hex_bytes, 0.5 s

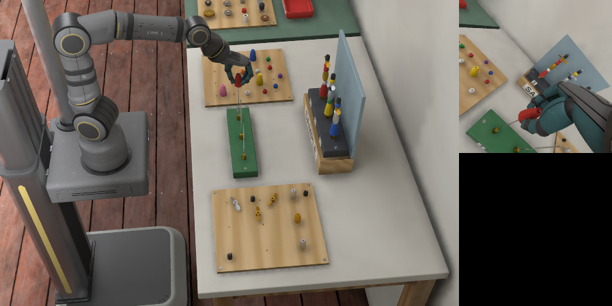R -5 1109 1281, 0 100 1, 100 0 8, 15, tips 14 24 105, 20 53 105, 5 50 106. Base. Camera 1286, -2 74 67, 100 3 0

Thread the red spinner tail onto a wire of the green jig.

7D8808AAB7F6BCC7F3FE8800800800800800800800800800800800800
